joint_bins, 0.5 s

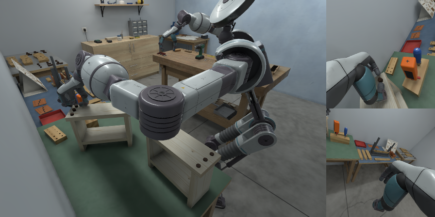R joints 135 84 -83 130 87 -75 33, 564 -337 337, -1 0 -100, 96 27 0, 70, tips 21 13 153, 30 103 155, 6 103 155. L joints 120 71 -87 103 59 -75 63, 774 481 217, 1 -1 -100, -89 -46 0, 15, tips 25 -32 133, 26 -82 135, 9 -54 88. Torso joints 418. Base. Camera 138 998 646, 28 -80 -53, -94 -33 0

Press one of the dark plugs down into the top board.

128 128 128 128 128 128 128 150 128 128 128 128 128 128 128 128 128 129 128 129 128 129 126 127 30 128 127 128 128 128 128 128 128 130 128 128 128 128
